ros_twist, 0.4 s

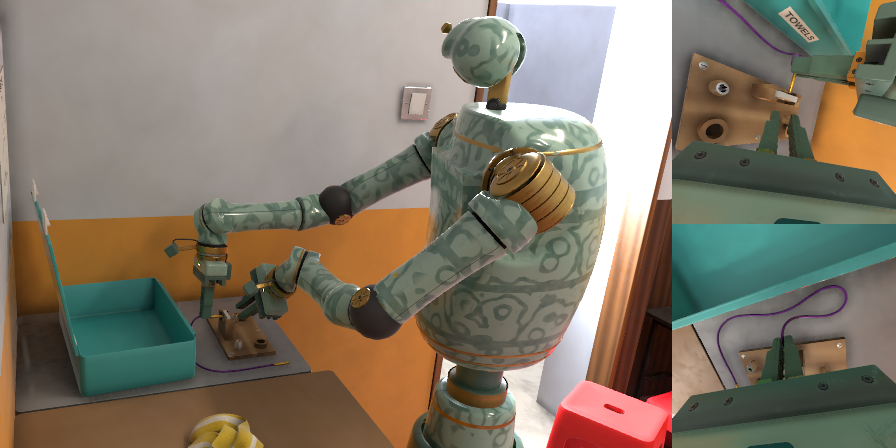R 587 -137 65, 4 17 -99, 35 -93 -14, 4. L 505 -145 71, 57 -44 -69, 27 -70 66, 14. Base. Camera 440 1208 695, -9 -95 -29, -99 6 9

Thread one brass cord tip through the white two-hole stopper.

right_twist: {linear: {x: -0.026, y: -0.008, z: -0.007}, angular: {x: -0.07, y: 0.16, z: 0.02}}
right_gripper: {position: 0.000}
left_twist: {linear: {x: 0.013, y: -0.009, z: -0.014}, angular: {x: -0.02, y: -0.01, z: -0.02}}
left_gripper: {position: 0.014}
cmd_vel: {linear: {x: 0.000, y: 0.000}, angular: {z: 0.000}}
